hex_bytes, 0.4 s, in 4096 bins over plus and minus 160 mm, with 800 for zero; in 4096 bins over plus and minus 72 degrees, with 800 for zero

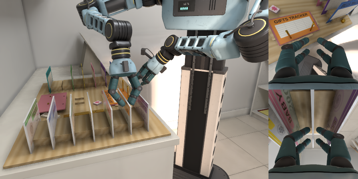R -31 240 549, 9 96 -28, 95 0 30, 14, tips 19 -15 131, 19 15 131, -19 15 131, -19 -15 131. L 26 254 839, -62 71 32, 20 -25 95, 19, tips 19 18 131, 19 -18 131, -19 -18 131, -19 18 131. Base. Camera 1140, -1 34 94, 100 2 0

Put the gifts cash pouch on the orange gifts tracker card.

800800800800800800FC18008428008007C38008007C280080083D800800800800800800800D26800800800800800800800800800800800800800800800
